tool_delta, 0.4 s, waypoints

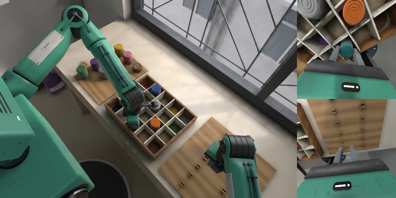R 259 746 180, 0 100 0, 69 0 -72, 25. L -48 859 413, 0 100 0, -4 0 -100, 44. Base. Camera 935, 2 85 53, 100 -2 0

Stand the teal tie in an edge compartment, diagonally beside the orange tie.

R500500500 L500500507500500500498 B500500500
